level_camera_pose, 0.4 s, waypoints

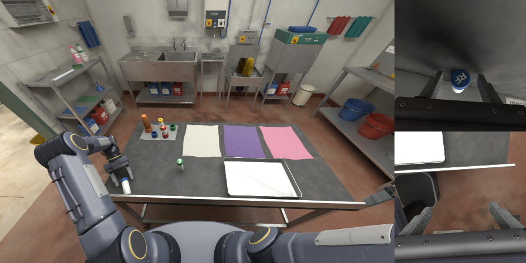R 566 416 129, 0 100 0, 100 0 0, 110. L -394 689 320, 37 70 -60, 85 0 52, 65. Base. Head 0 45. Camera 710, 0 70 71, 100 0 0
R642604282500600500600500500110 L402672330537570440585500552065 B500500500 E500500

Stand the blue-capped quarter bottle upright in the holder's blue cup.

L402672330537571440585500552030 E499500
